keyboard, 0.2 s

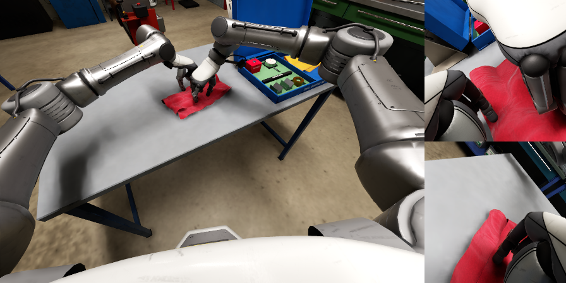R -40 431 540, -11 98 13, -79 -1 -62, 28, tips 14 20 134, 16 81 135, 7 47 80, -11 43 71. L -99 431 616, 0 100 0, -79 0 -61, 28, tips 14 -20 134, 16 -82 135, 7 -47 80, -11 -43 71. Base. Head -8 54. Camera 1271, 0 81 58, 100 0 0

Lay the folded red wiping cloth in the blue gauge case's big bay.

R> f5 x1 L> f5 s1
